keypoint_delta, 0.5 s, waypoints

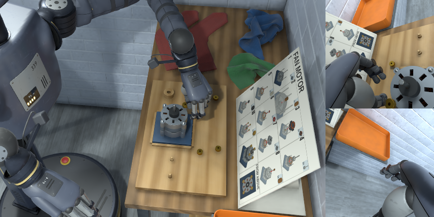R -195 772 354, 0 100 0, 92 0 -38, 96, tips 15 -12 123, 21 106 124, 4 106 125, -13 107 122, -28 104 102. L 88 932 750, 0 100 0, -46 1 89, 24, tips 9 -28 124, 23 -67 125, 7 -67 125, -10 -41 66, -22 -39 60. Camera 1049, 0 78 63, 100 0 0

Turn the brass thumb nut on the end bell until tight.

R498500500501500499501500499 L484501511496499504501499496t510503501i501500500m500500500r500500500l500500500
